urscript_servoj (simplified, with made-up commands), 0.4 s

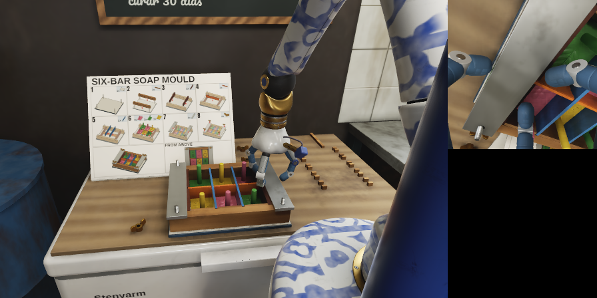R joints -13 26 4 122 -1 31 -73, 427 113 925, 1 2 -100, -1 100 2, 52, tips 0 -41 140, 25 18 133, -24 18 132. Torso joints 585. Base. Camera -184 301 1336, 88 -11 -46, -12 -99 1
servoj([-0.2196, 0.4538, 0.0761, 2.1367, -0.0253, 0.5390, -1.2673])
rq_move(161)
set_thumb([0.000, -0.041, 0.140])
set_index([0.025, 0.018, 0.133])
set_middle([-0.024, 0.018, 0.132])
set_torso([0.585])
set_base([0.000, 0.000, 0.0000])

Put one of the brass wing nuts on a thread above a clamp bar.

servoj([-0.2172, 0.4317, 0.0792, 2.1309, -0.0237, 0.5679, -1.2679])
rq_move(129)
set_thumb([0.000, -0.044, 0.145])
set_index([0.036, 0.022, 0.146])
set_middle([-0.037, 0.022, 0.145])
